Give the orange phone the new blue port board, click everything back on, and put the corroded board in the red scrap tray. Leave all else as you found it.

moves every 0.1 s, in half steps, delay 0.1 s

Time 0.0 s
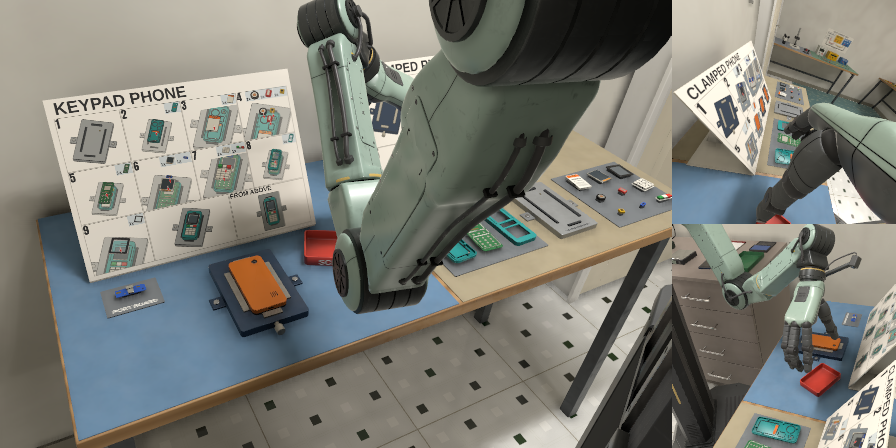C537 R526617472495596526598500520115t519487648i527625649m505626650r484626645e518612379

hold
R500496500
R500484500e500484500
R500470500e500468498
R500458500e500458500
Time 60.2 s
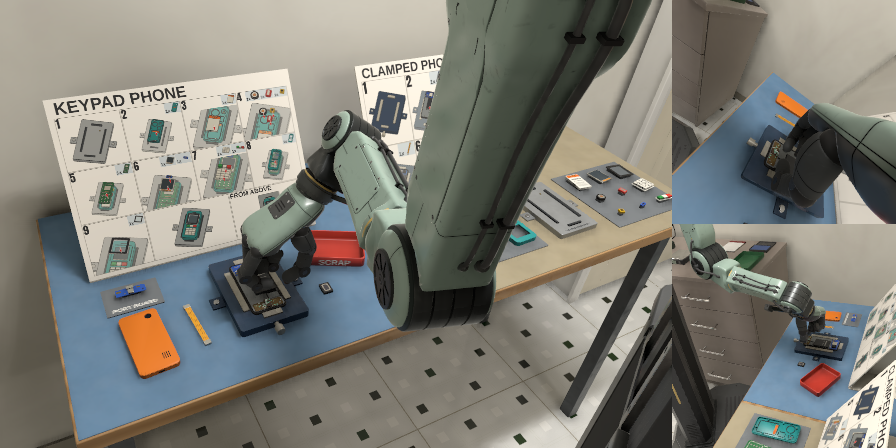C537 R483659417501600500408501460005t522539629i524573630m507552589r486548580e527591351

R484510493t500501500i500499500m501500500r501500500
R495506497r501500500
Rt500503499i500497499m500500499r500500499
R500500498t500499500i500500501m500500501r499500500
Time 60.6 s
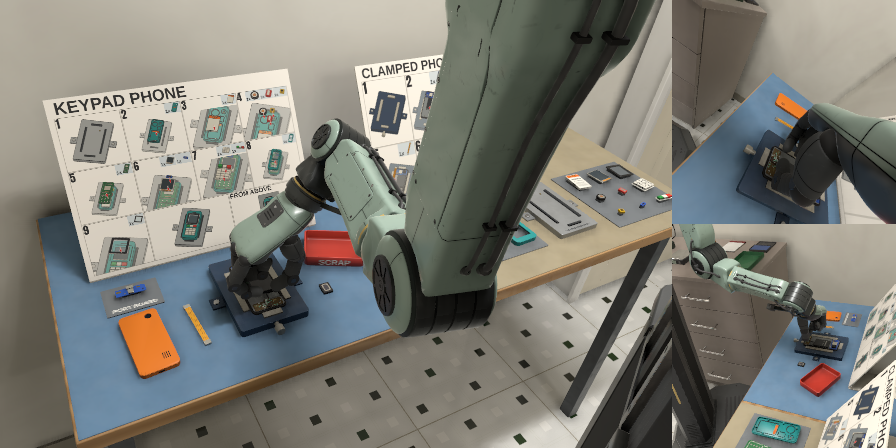C537 R481661416500600500408500460003t522540628i524572630m508552589r487548579e526591350

Rt500500501
Ri500502501m500500501r500500501
hold
hold
R500514500
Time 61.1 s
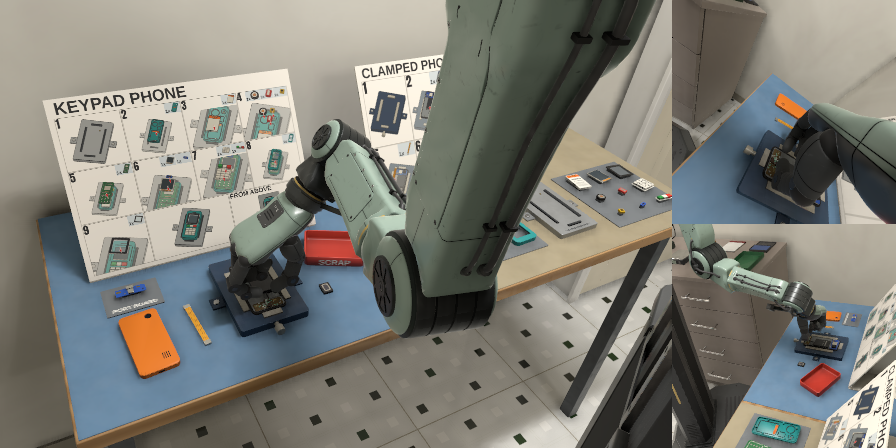C537 R481661416500600500408500460003t522540629i524572631m508552590r487548579e526591350

R500528502
R498526502
R498514500
R500506500
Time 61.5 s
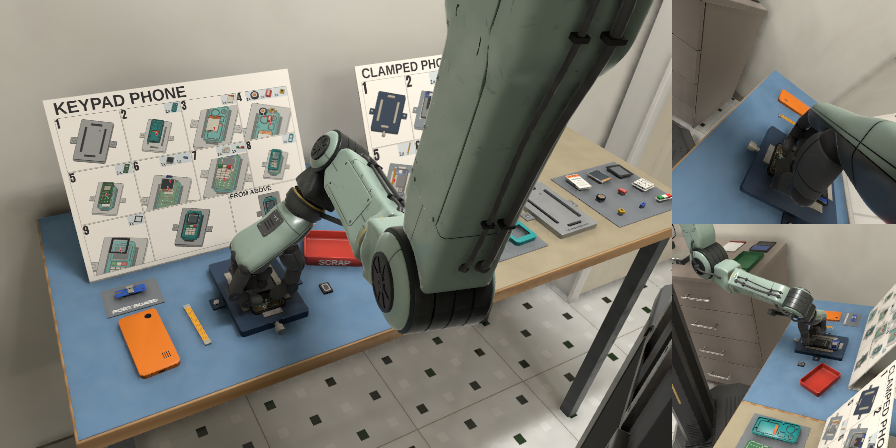C537 R481666416500600500408500460003t522540629i524572631m508552590r487548580e526591352

hold
hold
Rt500503500i500498500
R500500500500500498500t500506500i500495500
Ri500495500
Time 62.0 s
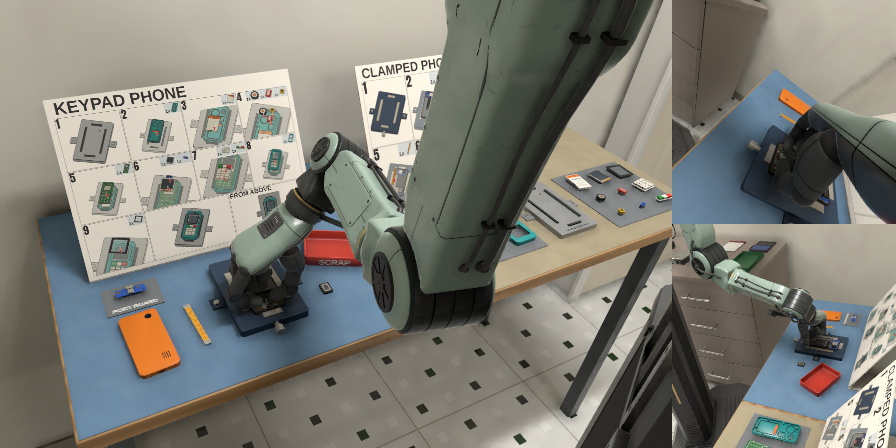C537 R481666416500600500408500460001t522541629i524572631m508552590r487548580e526591352

Rt500504500i500500499
Rt500501498i501497498
Rt500503497i501495497m500500497r500500497
Rt500505496i501493497m500499496r500500496
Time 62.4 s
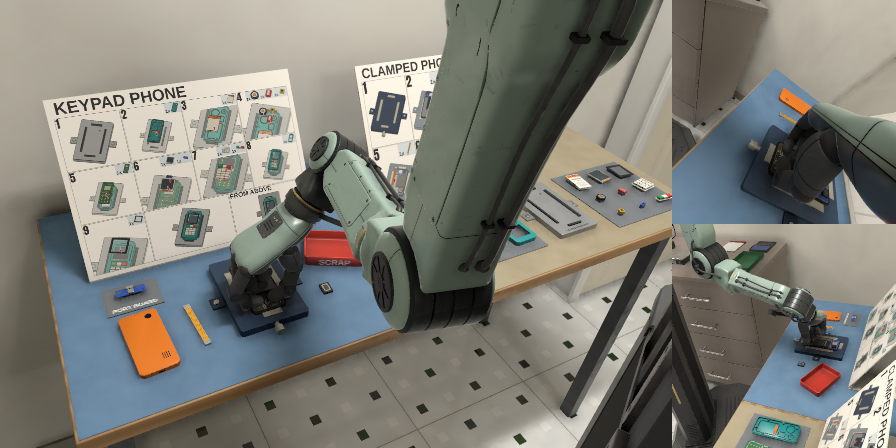C537 R481666416501600500408501460000t522544629i524570630m508552589r487548579e526591352

Rt501506497
Rm500500496r500500497
Rm500500496r500500497
Rm500500496r500500497
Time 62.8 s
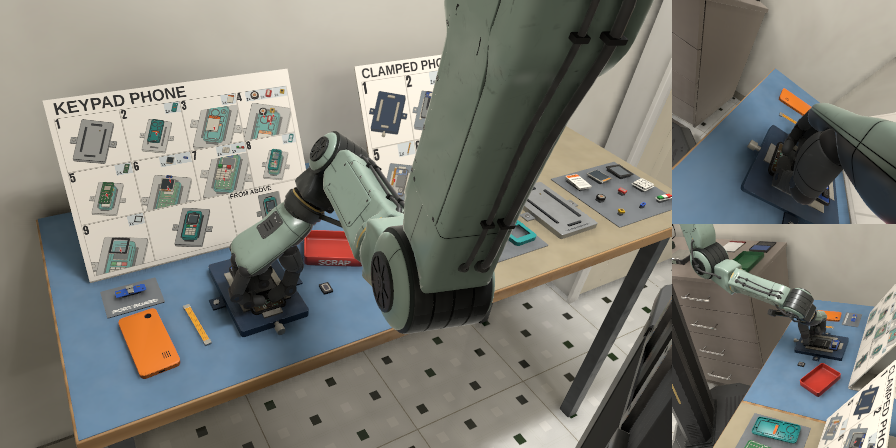C537 R481666416501600500408501460000t522543629i524568630m508552584r487548575e526591352

Ri501495498m500500496r500501497
Rm500500496r500501497
Rm500500496r500501497
R500498500m500501497r500501497
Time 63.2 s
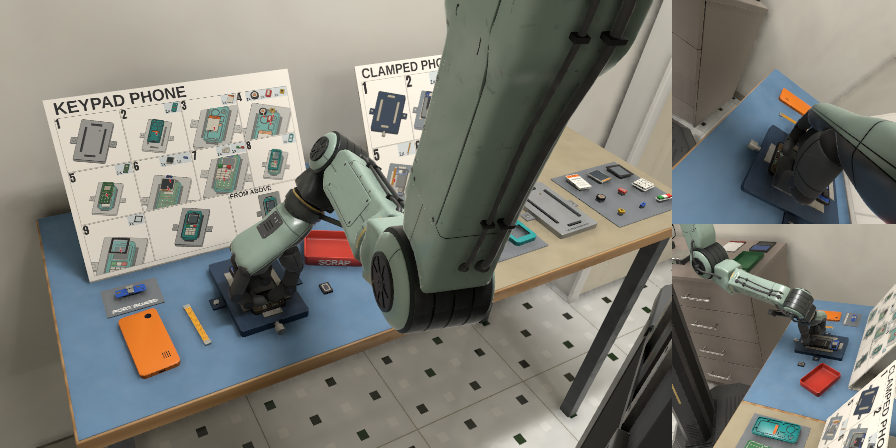C537 R481666416501600500408501460000t522543629i525568630m508552579r487549571e526591352

R500496500
R500496500t501507496i501494497m500502499r500501498
R500496500
R500496500
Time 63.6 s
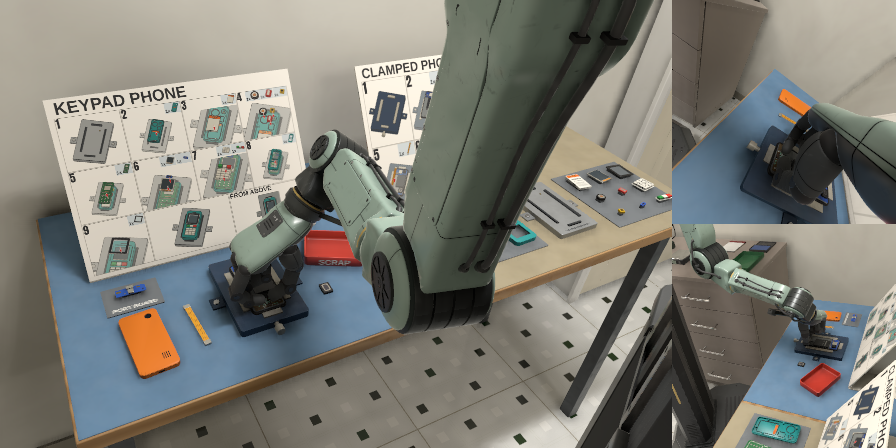C537 R481665416501600500408501460000t522543629i525568630m508554576r487551568e526591351

R500496500
R500492500
R500488500
R500486500
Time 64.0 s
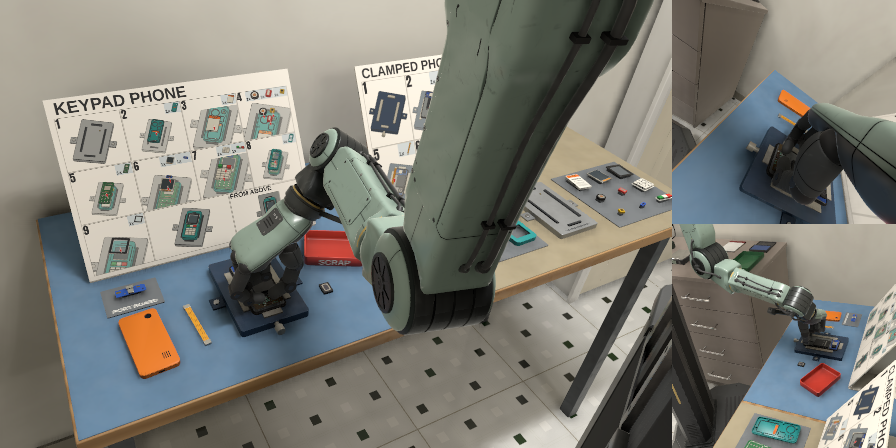C537 R481664416501600500408501460000t522543629i525568630m508554576r487551568e526591351

R500486500
hold
hold
R500500500
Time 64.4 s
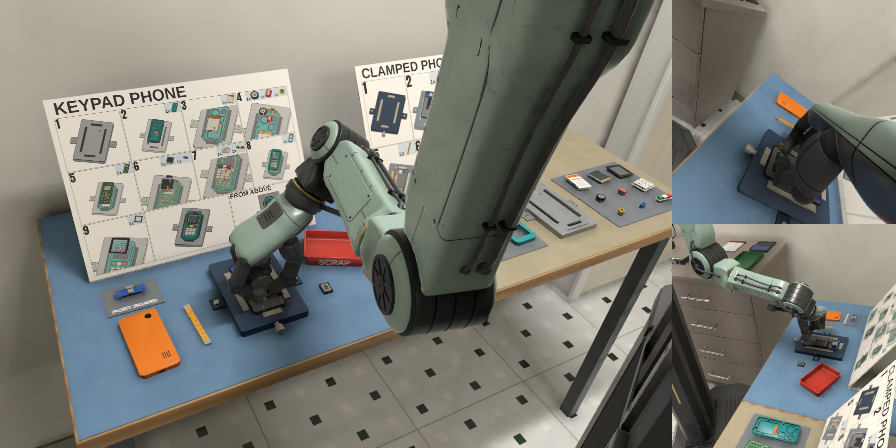C537 R481662416501600500408501460000t522543629i525568630m508554576r487551568e526591351

hold
R498496498
R490488488
R481480471
R466486447500502502500
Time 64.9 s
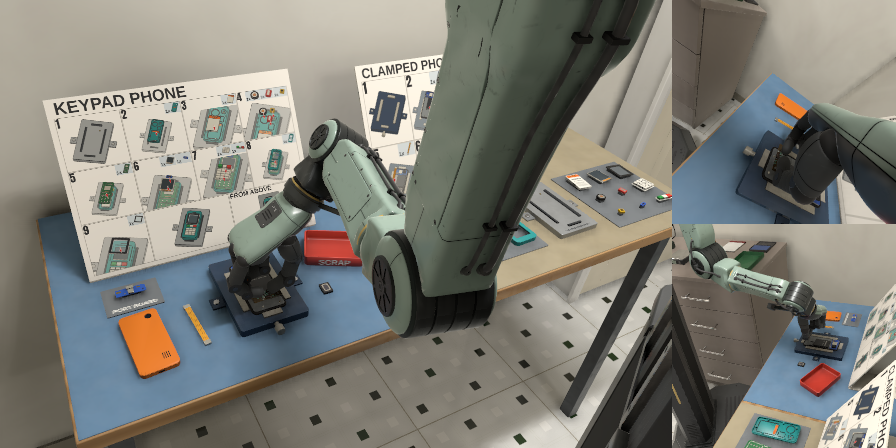C537 R479660414501600500408501460000t522543629i525568630m508554576r487551568e527591348

R453496429
R448500422500504500500
R450504423
R456522433498502502500
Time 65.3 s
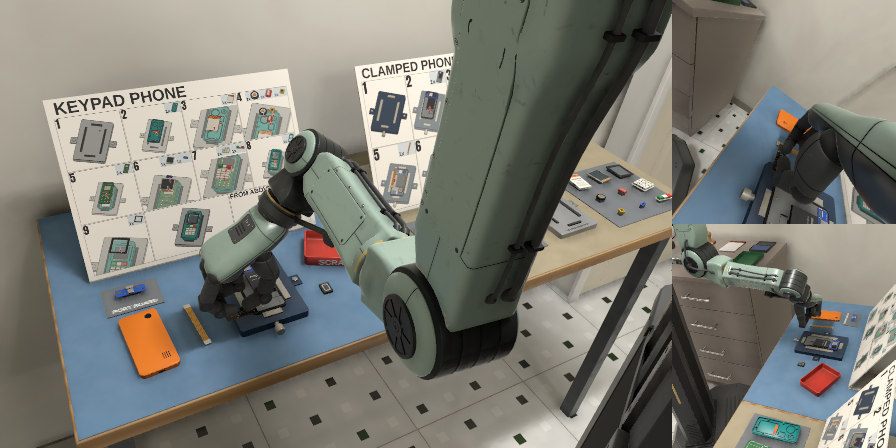C537 R469659399501600500408501462000t522543629i525568630m508554576r487551568e530592336

R464540447499502504500
R480546469
R494544491
R498532500
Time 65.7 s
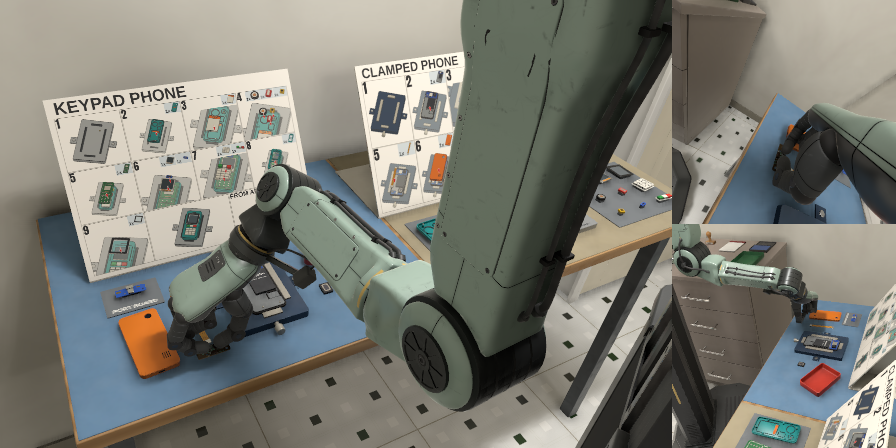C537 R463667389500600500407500463000t522543629i525568630m508554576r487551568e532592334

R500518502
hold
R500502500t501505498i501495498m500500499r500501500
Rt500502499i500498499m500500499
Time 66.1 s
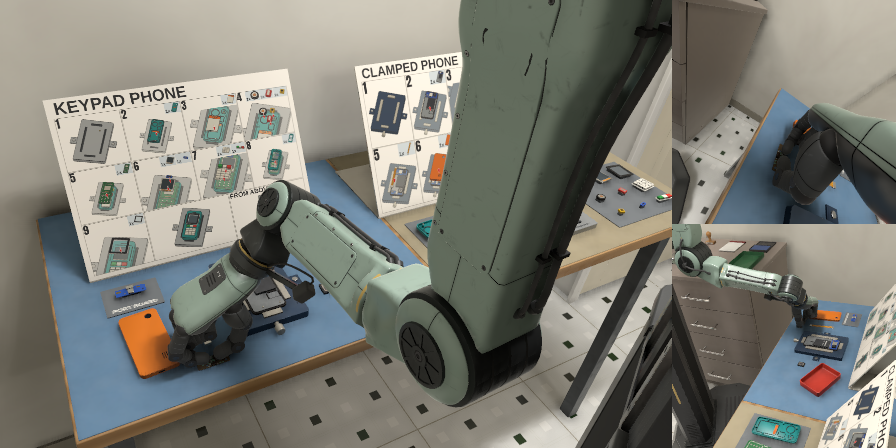C537 R463670390500600500407500463000t522543629i525568630m508554576r487551568e531592334

Rt500499500i500501500m500500501r500499500
Rm500500501r500499500
Rt500498500i500502500
Rt500497500i500503500m500499504r500499503
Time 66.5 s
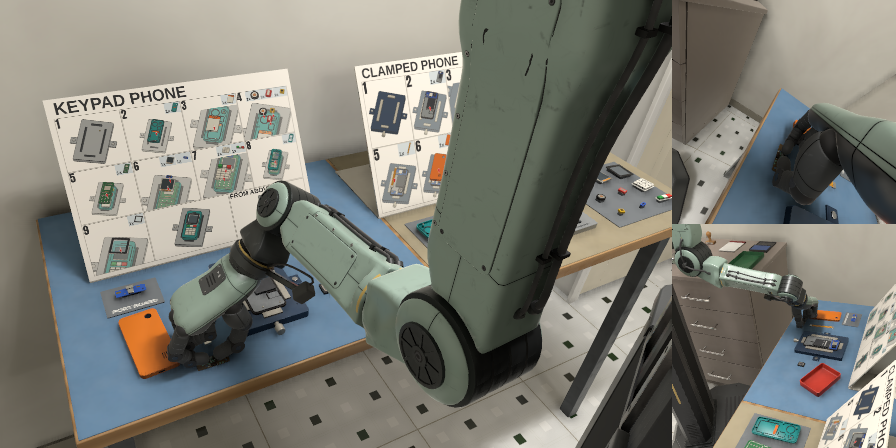C537 R463670390500600500407500463000t522543629i525569630m508554577r487550568e531592334

Rt500498500m500499508r500499506
Rm500498509r500500508
Ri499501500m500500507r500499507
Rm500500505r500499506
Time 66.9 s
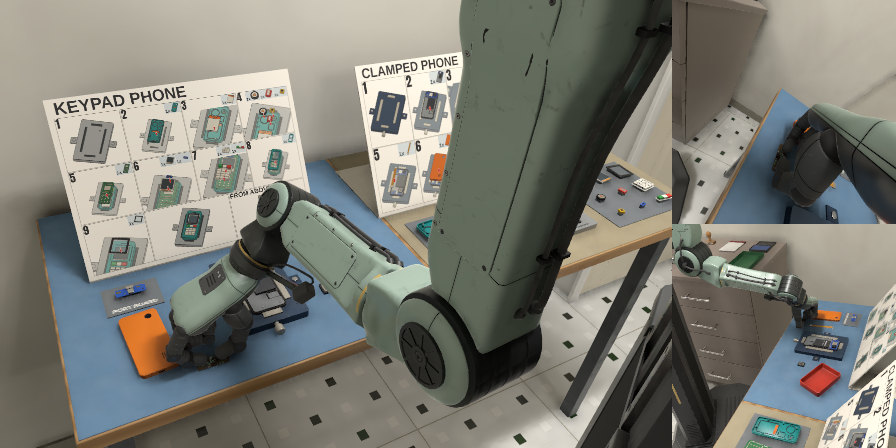C537 R463670390500600500407500463002t522541629i525572630m508552585r487550574e531592334

hold
hold
R500476500r500500501
R496452503m500500501
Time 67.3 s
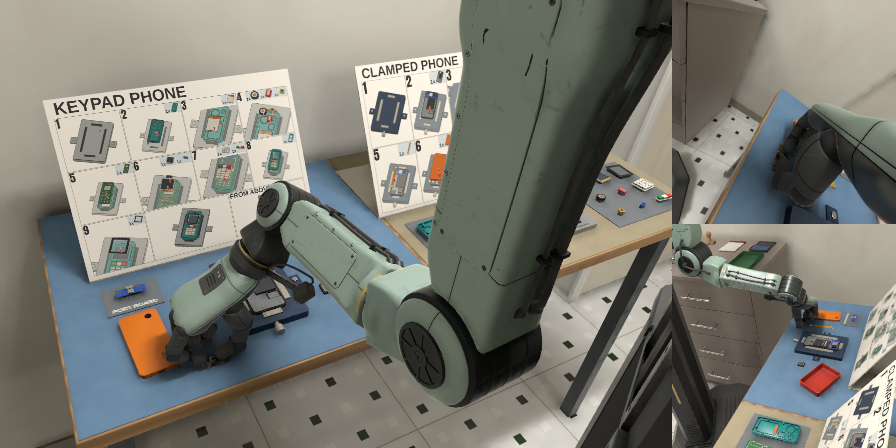C537 R463670390500600500407500463003t522540629i524572630m508552589r487548579e532592334

R481446518
R461452533
R442472551
R431492561500498498500
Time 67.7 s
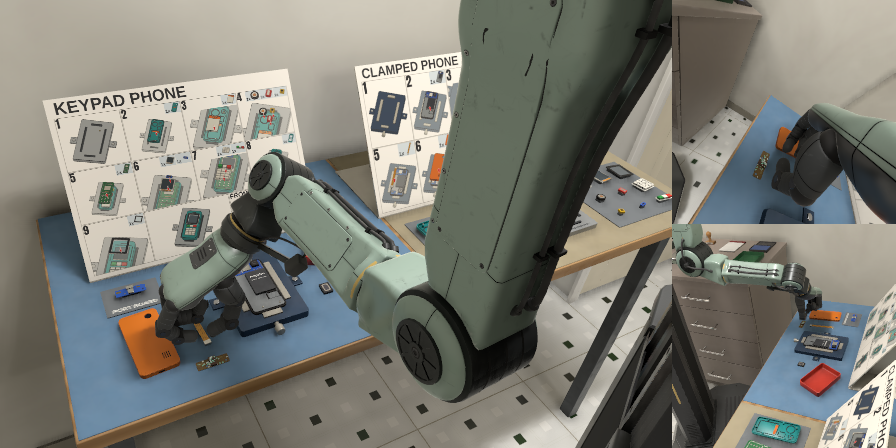C537 R455659396500600500407500463003t522540629i524572630m508552589r487548580e528592341

R428498563
R425498562500498502500
R427498561500498502500
R427498561500498502500
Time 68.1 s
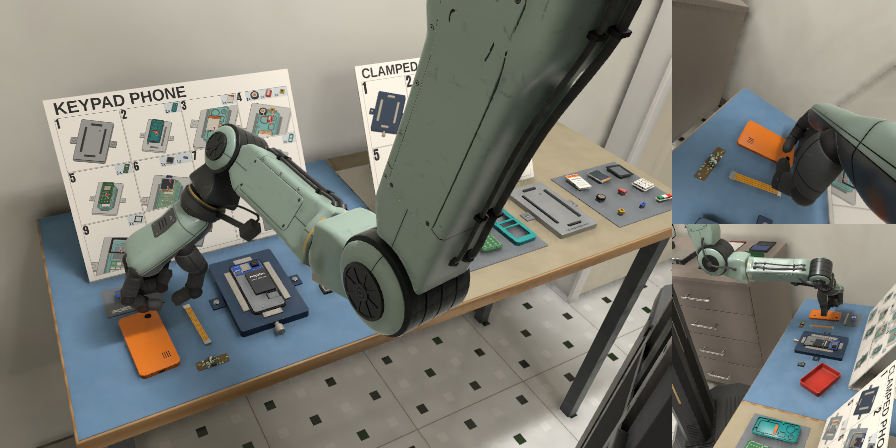C537 R441659408500600500408500461003t522540629i524572630m508552589r487548580e515588358

R430498563500498502500
R433502558
R454512538
R479522518502498502500
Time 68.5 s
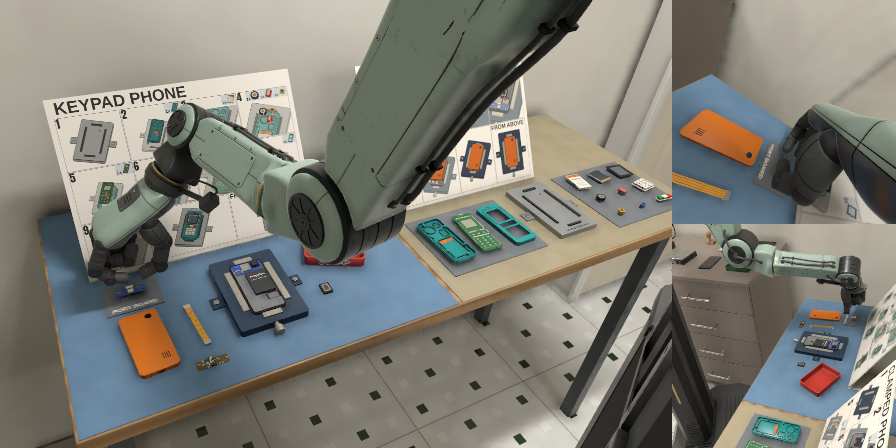C537 R426659421500600499408500460003t522540629i524572630m508552590r487548580e502581373

R495518505
R498508502
hold
hold
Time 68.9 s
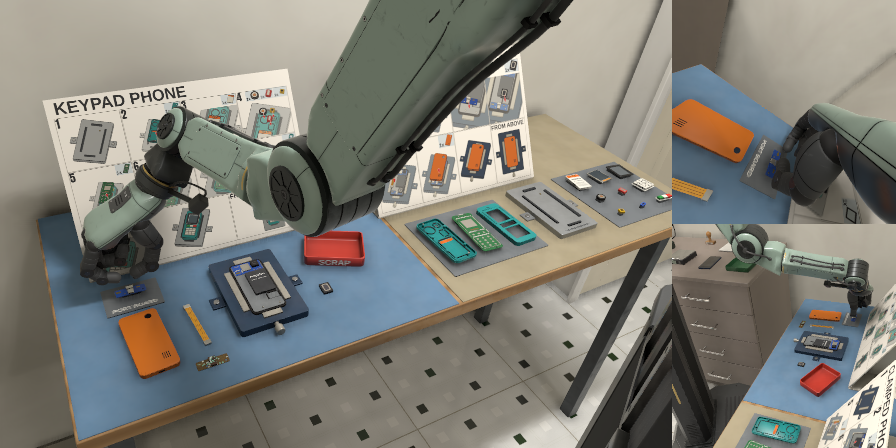C537 R424663423500600500409500459003t522540629i524572630m508552590r487548580e500580375

hold
R502516500500502498500
R502530502
R500528502
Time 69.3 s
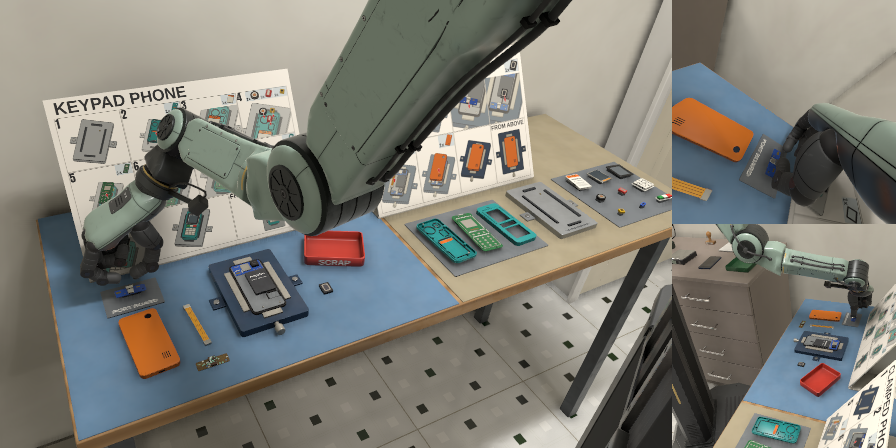C537 R424666423501600500408500460003t522540629i524572630m508552590r487548580e499579376

R500518500
R500508500
hold
R500500500
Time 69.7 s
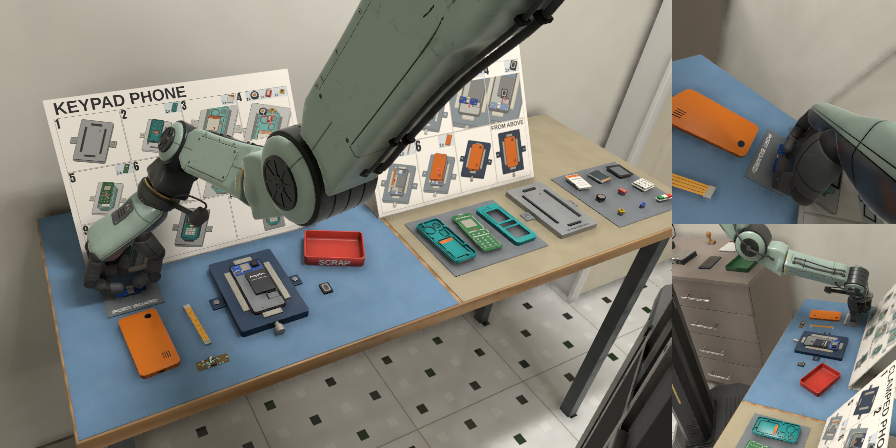C537 R424668423500600500408500460003t522540629i524572630m508552590r487548580e499578377

Rt500502500i500498500
Rt500505500i501495500
hold
Rt500504500i501495500
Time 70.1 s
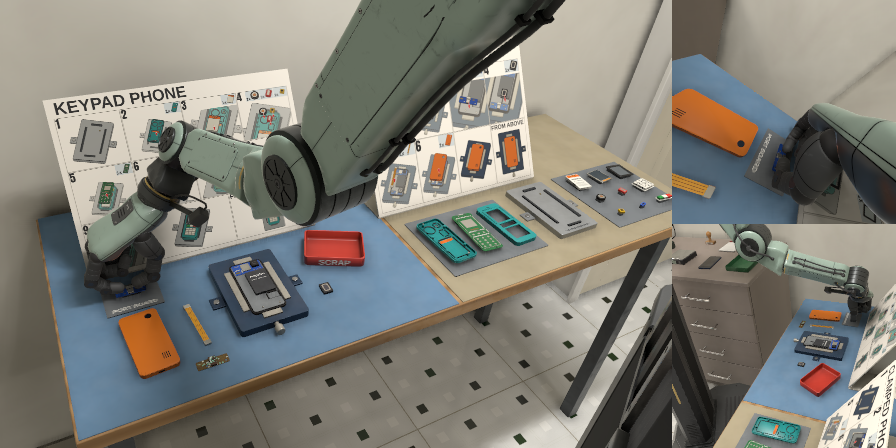C537 R424669423501600500408500460000t522544629i525569631m508552590r487548580e499578377

Rt500499499i500499499
Rt500502498i500497498m500500499r500500499
Rt501505496i501495496m500499496r500500496
Rt501507497i501494497
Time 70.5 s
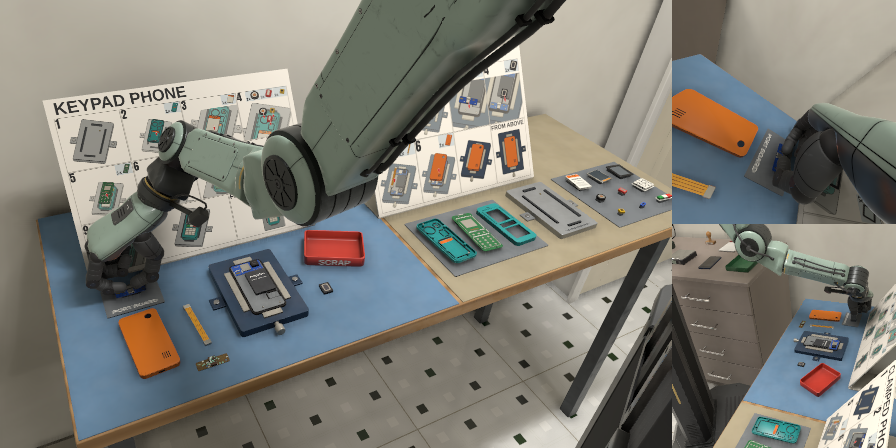C537 R424669423501600500408500460000t522543629i524568630m508552588r487549578e499578377

Rm500500496r500500496
R500498500t501508497i501493497m500500496r500500497
R500496500m500500496r500500497
R500494500m500500496r500500497
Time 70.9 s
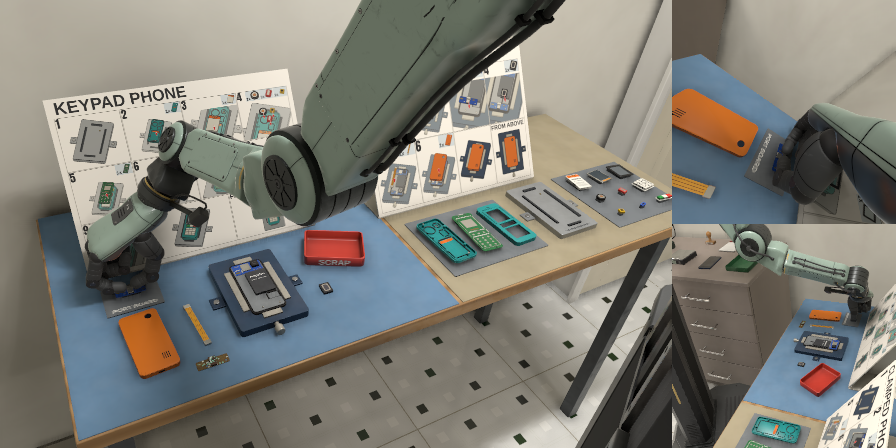C537 R424668423501600500408500460000t522544629i524568631m508552583r487549573e499578377

R500492500m500500496r500501497
R500486500
R502484498m500500497r500501497
R502482500
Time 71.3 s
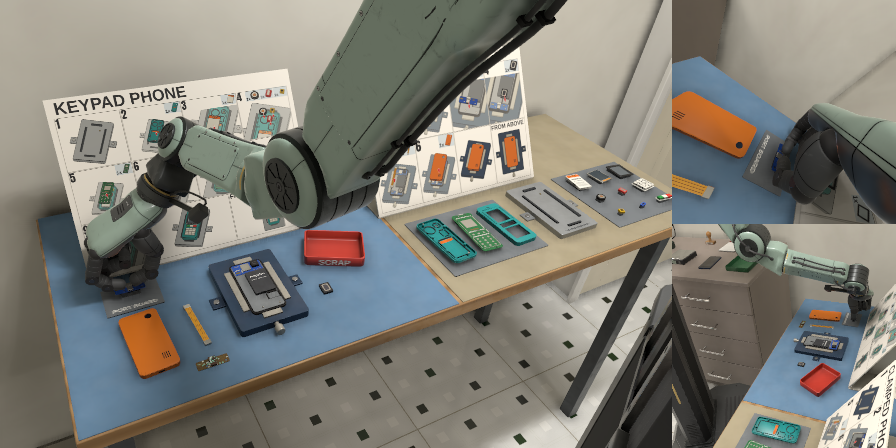C537 R424665423500600500408500460000t522544629i524568631m508552579r487550570e500579376

R500484500m500501498r500501498
R498490500
Rm500502499r500502499
hold
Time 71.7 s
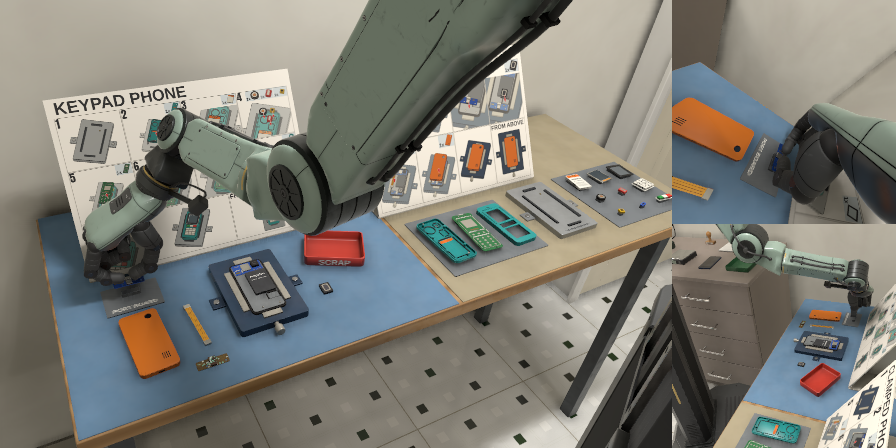C537 R424663423501600500408500460000t522544629i524568631m508553577r487551568e500580375

hold
R512482498
R526466498
R556476492
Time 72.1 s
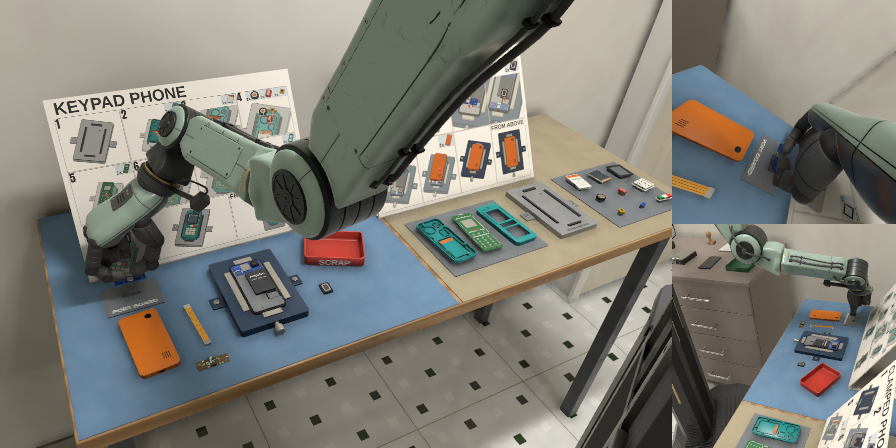C537 R428659423500600500408500460000t522544629i524568631m508554576r487552568e503581373

R583494490
R597502487
R598502489
R596502490
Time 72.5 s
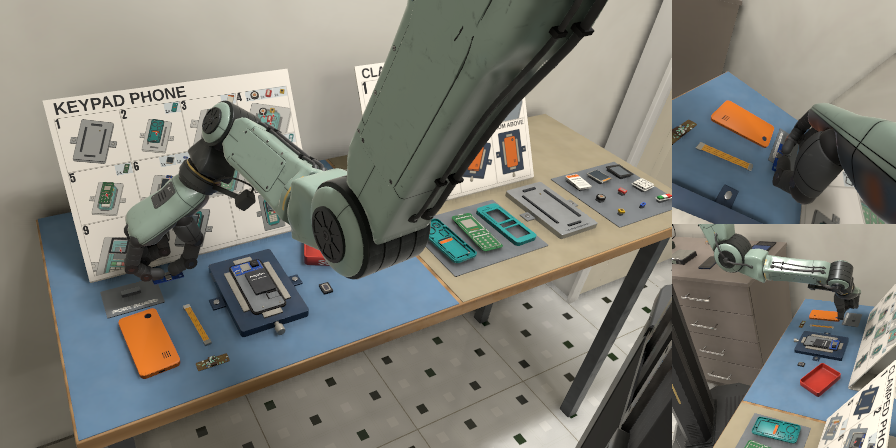C537 R446658421500600500408500460000t522544629i524568631m508554576r487552568e514587364

R595502488500500498500
R597502487
R597502487500500498500
R597504487
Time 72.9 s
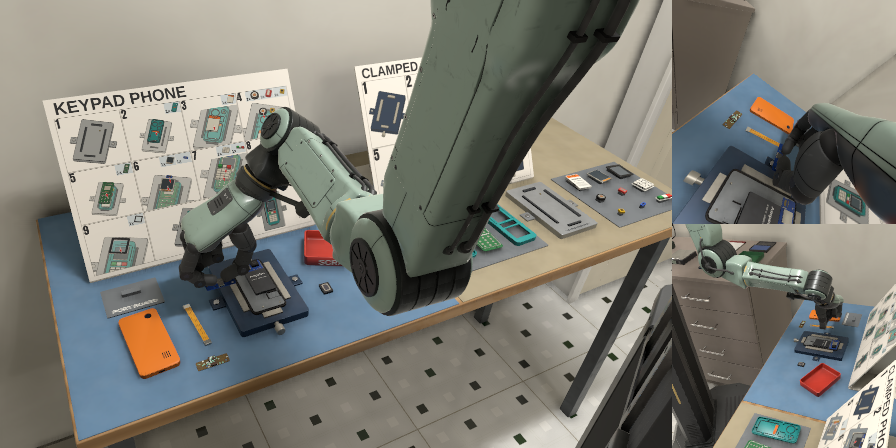C537 R467658418499600501408500461000t522544629i524568631m508554576r487552568e523590355

R589508489
R558518494
R526530498
R510524498500500498500
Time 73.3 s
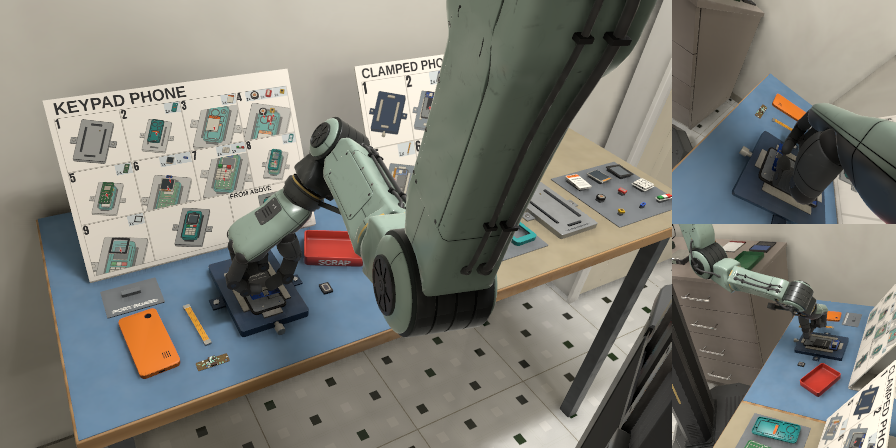C537 R481663417500600500408500461000t522544629i524568631m508554576r487552568e526591351

R504512499
hold
hold
hold
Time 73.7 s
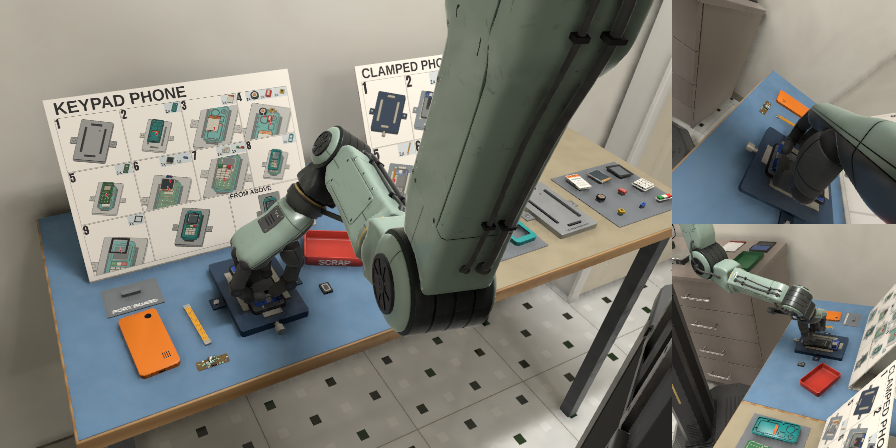C537 R481664417500600500408500461000t522544629i524568631m508554576r487552568e526591351

hold
R500506500500502498500
R500512498
R500510498
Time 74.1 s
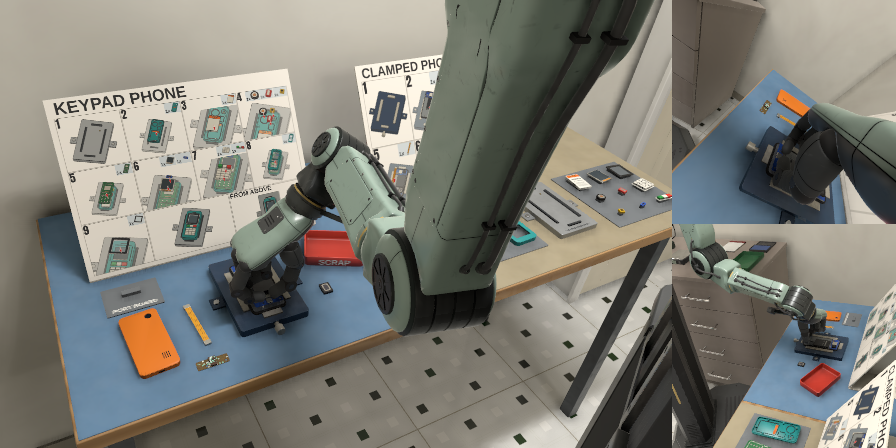C537 R481665416501600500408501462000t522544629i524568631m508554576r487552568e526591351

R498506500
R498504502
R500504500
hold
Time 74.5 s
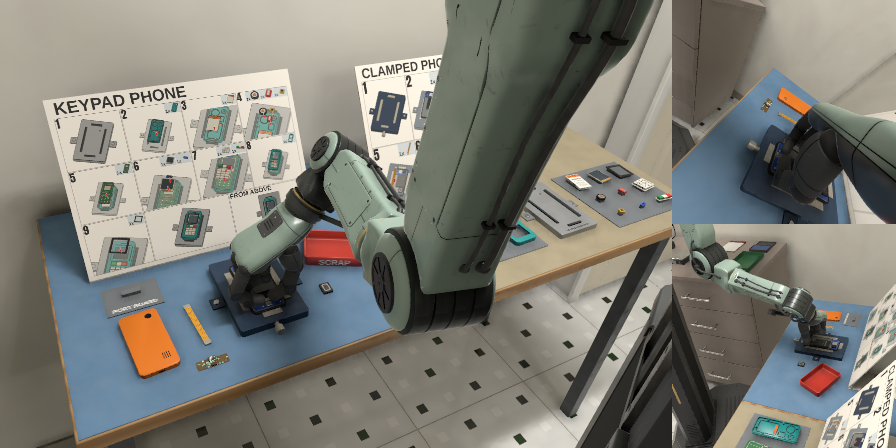C537 R481666416501600500408501462000t522544629i524568631m508554576r487552568e526591351

Rt500506497i501495497
Rt500502499i500498499
Rt500499500i500501500
hold
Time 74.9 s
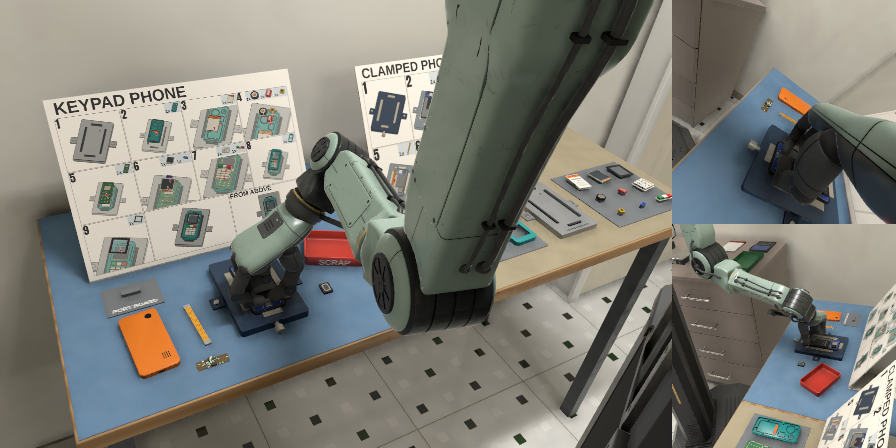C537 R481666416501600500408501462000t522544629i524568631m508554576r487552568e526591351

Rt500498500
Rt500498500i500502500
Rt500497500i499504500
hold
Ri499503500
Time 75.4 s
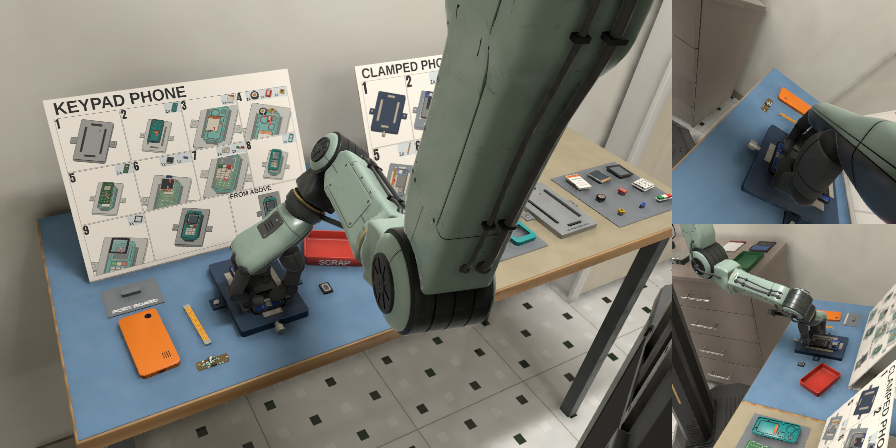C537 R481666416501600500408501462004t522540629i524572631m508554576r487552568e526591351

Ri500501500m500499506r500498505
Ri500499500m500498509r500499506
Rt500501500i500499500m500498509r500499506
Rm499500507r500499506
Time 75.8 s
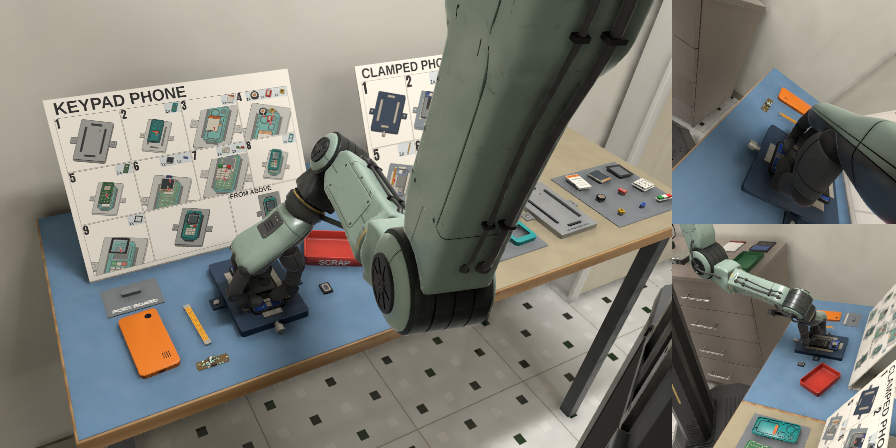C537 R481666416501600500408501462003t522540629i524572631m508552585r487551573e526591351

Rm500500503r500498505
Rm500500503r500498505
R500498500m500500502
R500488500
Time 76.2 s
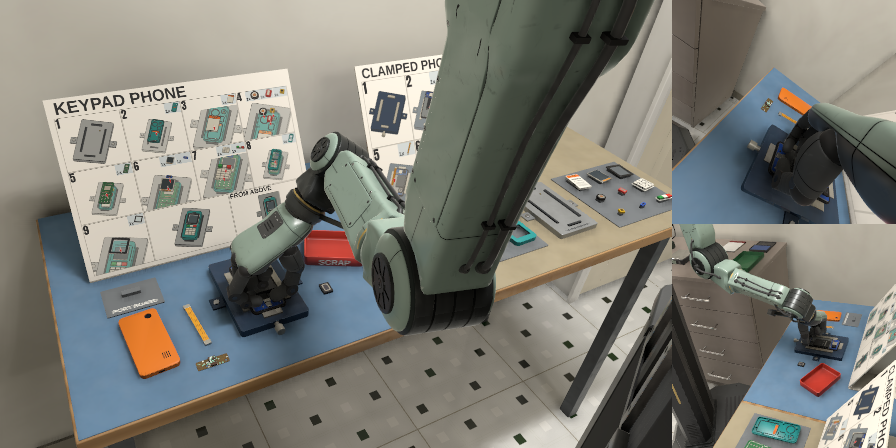C537 R481666416501600500408501462002t522541629i524572631m508552589r487548579e526591351

R500476498500498500500
R500474498
R500478498500498500500
R500486500
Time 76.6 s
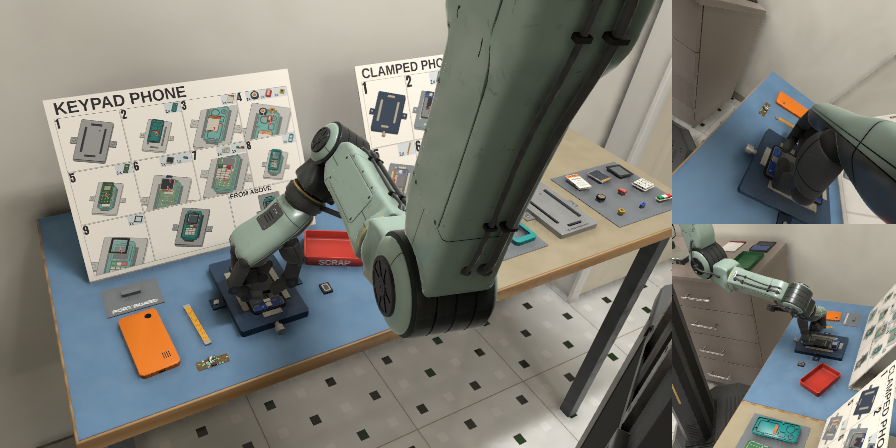C537 R481661416501600501408501460002t522541629i524572631m508552589r487548580e526591350

R500494500
hold
hold
hold
R518494511t500496500i500503500
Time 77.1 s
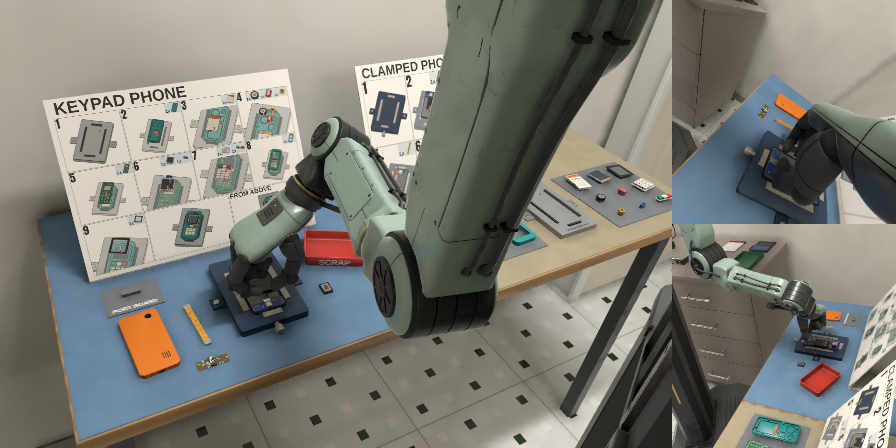C537 R481660416501600500408501460002t522541629i524572631m508552589r487548580e526591350

R539490526
R560494540
R576500550498498500500
R582504553
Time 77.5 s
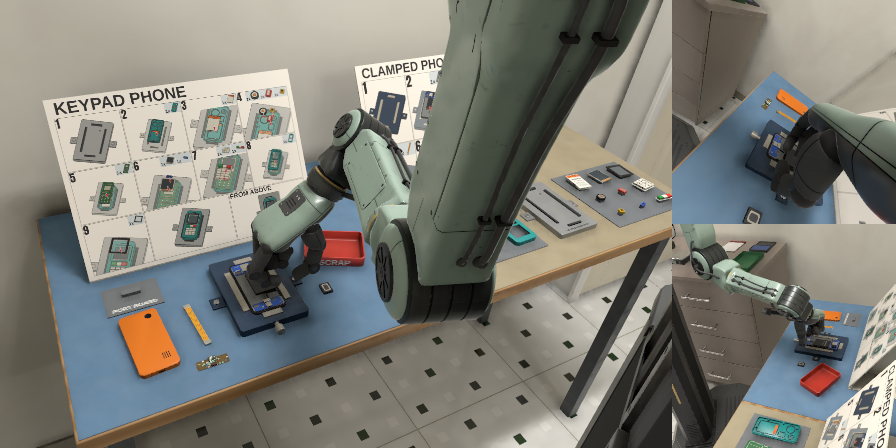C537 R493659424500600500408500460007t522537629i524575631m508552589r487548580e528590357

R578510549
R550524530
R520534511
R504528501
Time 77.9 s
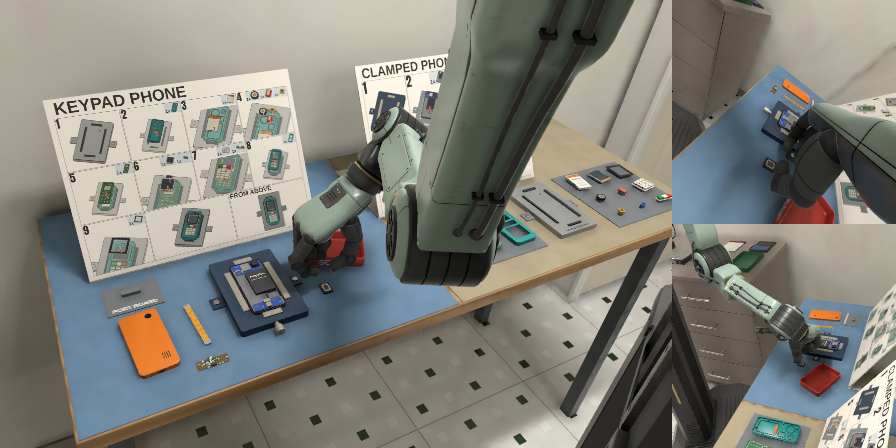C537 R504664431500600499409499460007t522537629i524575631m508552589r487548580e530588365

R500512502
hold
hold
hold
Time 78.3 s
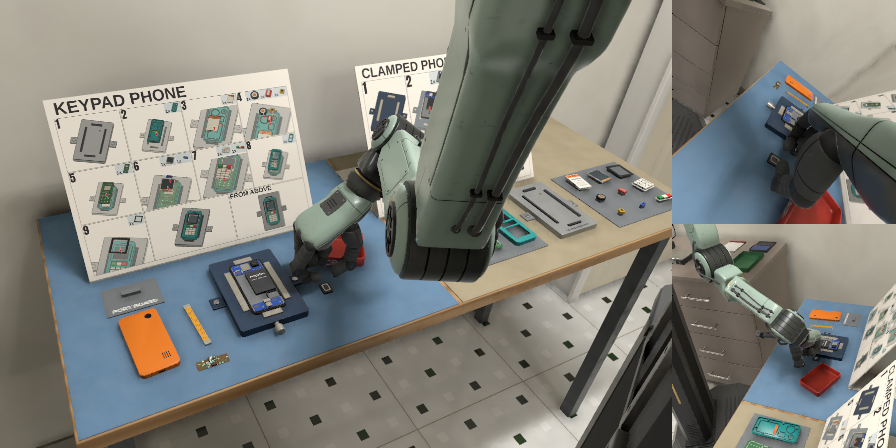C537 R505665431500600500409500459007t522537629i524575631m508552589r487548580e530588365

R500516500500504500500
R500530500502508500500
R500526500502506500500
R500516500
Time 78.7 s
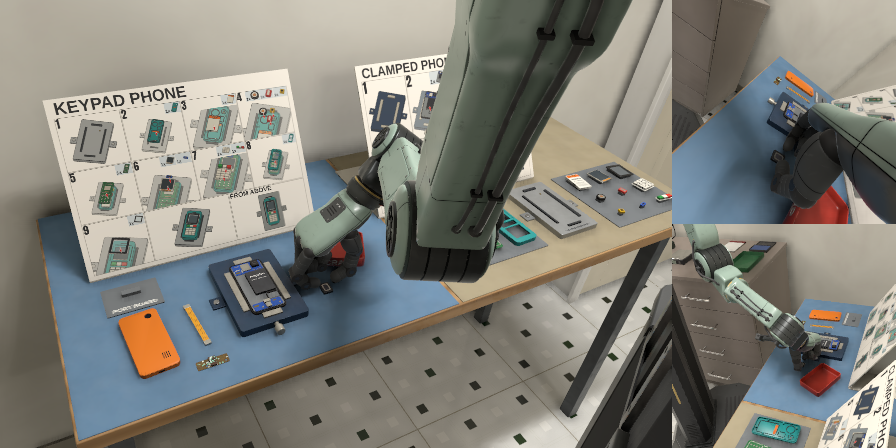C537 R505670431500600500407500463007t522537629i524575631m508552589r487548580e530588365

hold
hold
Rt500503500i500498500
Rt500506500i500495500
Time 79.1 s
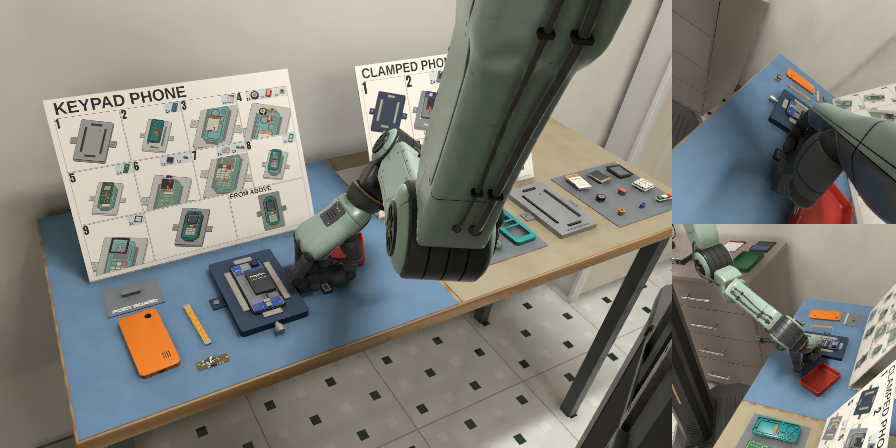C537 R505671431500600500407500463007t522537629i524575631m508552589r487548580e530588366

Ri500495500
Ri501495500
Rt500499499i500498499
Rt501502497i501495497m500500498r500501498
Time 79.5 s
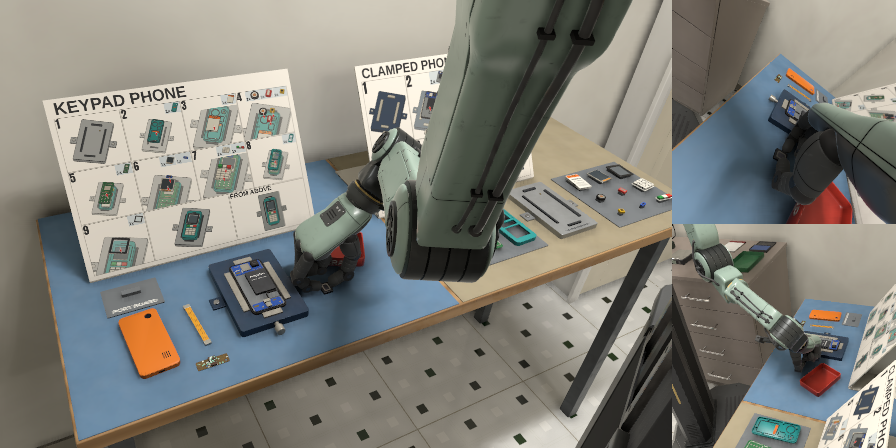C537 R505671431500600500407500463003t522540629i524571631m508552589r487548580e530588365

Rt501506496i501493496m500500496r500500496
hold
Rt501509497i501493497m500500496r500500496
Rm500500496r500500497
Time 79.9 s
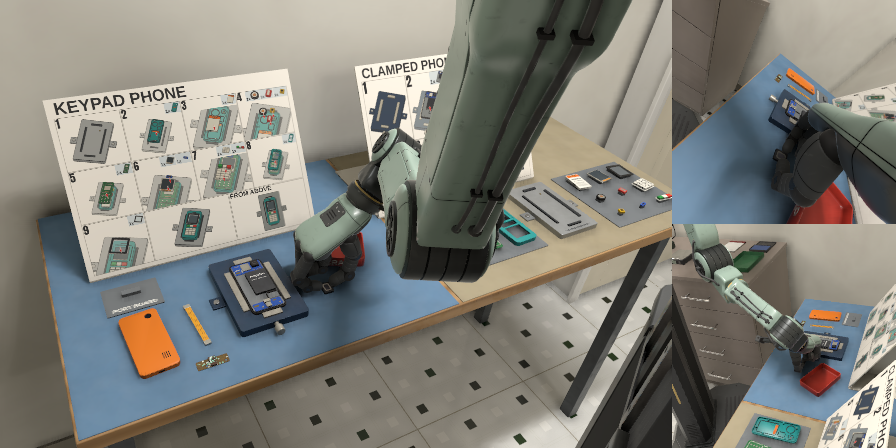C537 R505671431500600500407500463003t522540629i524571631m508552585r487549575e530588365

R500498500m500500496r500500497
R500494500t501508496m500500496r500501497
R500490500
R500486498m500500496r500501497
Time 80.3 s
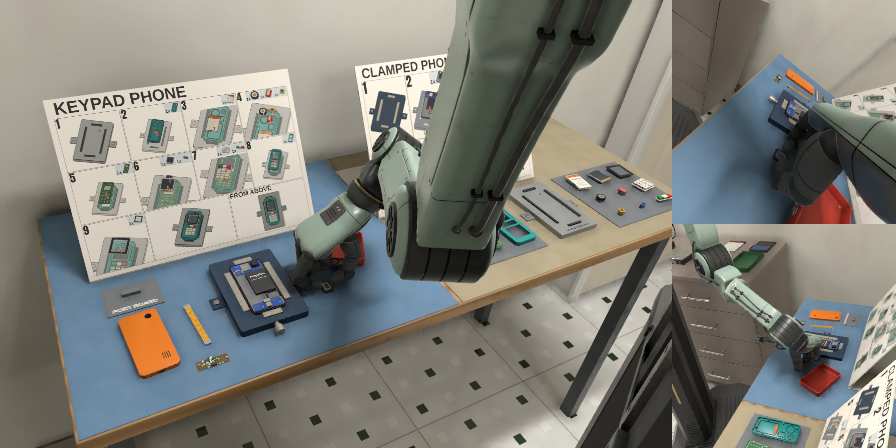C537 R505670432500600500407501463003t522540629i524571631m508552580r487549572e530588365

R500484498
R500482500m500501497r500501497
R500484500
R500490500
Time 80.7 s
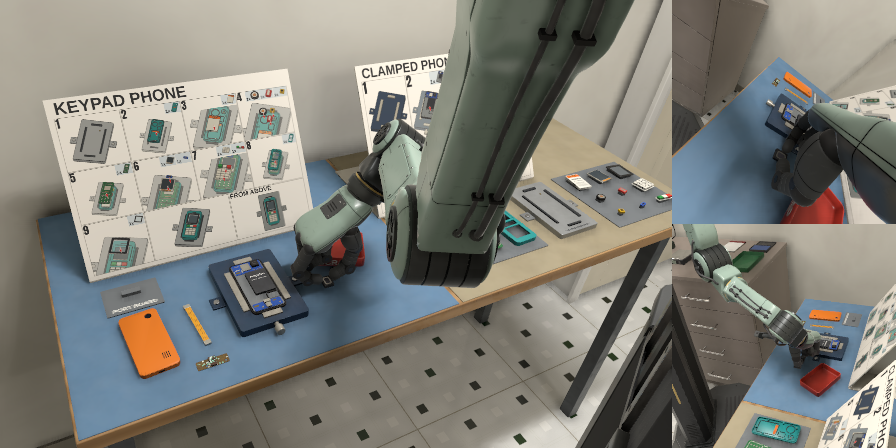C537 R505666431500600501407501463003t522540629i524571631m508553577r487550568e530588364

Rm500501499r500501499
hold
hold
R496478499
R487458494
